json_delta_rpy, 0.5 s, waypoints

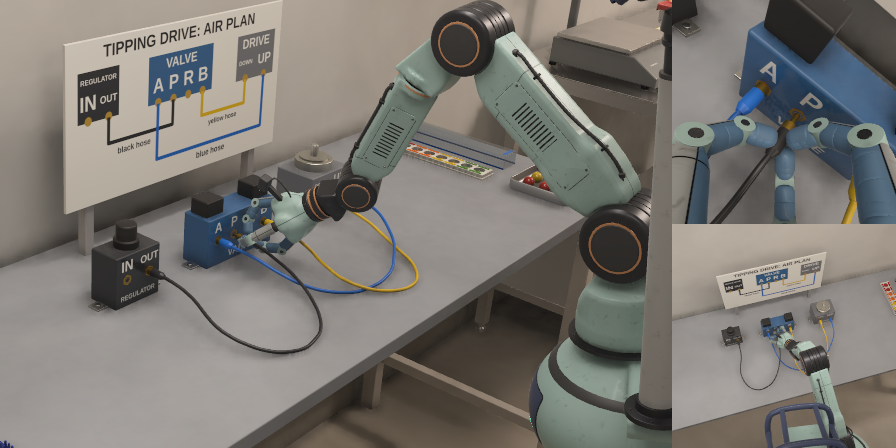R 616 -167 899, 80 -6 -60, -12 -99 -7, 10, tips 0 -15 132, 9 6 132, -11 7 133. Base. Camera 76 1590 1769, 19 -89 -41, -96 -25 9

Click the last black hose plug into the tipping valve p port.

{"arm": {"position": {"x": 9.4, "y": -4.5, "z": 0.8}, "rotation": {"roll": 0.0, "pitch": -0.1, "yaw": 0.0}, "grip": 0.00, "thumb": {"thumb_x": -1.0, "thumb_y": 12.0, "thumb_z": -10.1}, "index": {"index_x": -3.9, "index_y": -4.0, "index_z": -3.1}, "middle": {"middle_x": 13.0, "middle_y": -14.3, "middle_z": -14.3}}, "base": {"forward": -0.1, "left": 0.0, "turn_left": 0.0}}
